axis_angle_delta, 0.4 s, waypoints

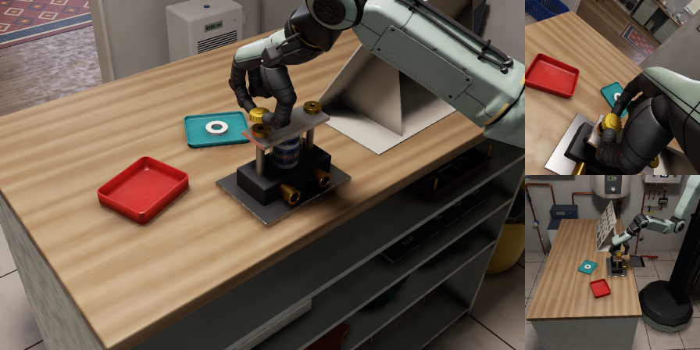R 629 85 161, -1 0 -100, 96 -27 -1, 11, tips 25 34 129, 25 75 131, 8 54 76, -13 51 67. Camera 208 685 628, 45 -64 -62, -81 -58 2

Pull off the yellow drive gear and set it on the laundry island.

position: 2.3 13.1 -5.9; rotation: 0.21 -0.36 -0.91 0.6; gripper: 0.0; thumb: -0.1 1.7 -0.8; index: 0.3 -2.1 -1.2; middle: 0.0 -0.1 0.1; ring: 0.0 -0.1 0.1
